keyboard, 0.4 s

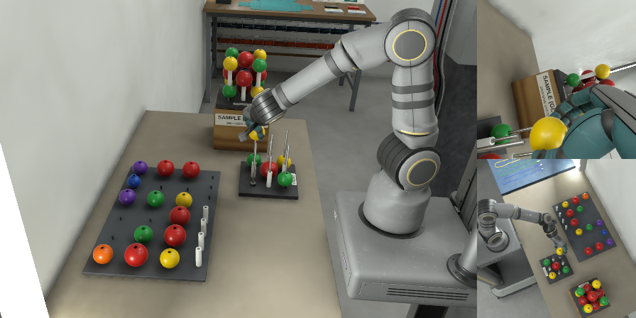R 71 553 1036, 24 90 37, -46 -24 86, 37, tips 12 15 105, 17 64 105, 3 64 105. Base. Camera 747, 2 53 85, 100 -4 0

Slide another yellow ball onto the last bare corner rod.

> d1 f17 x14
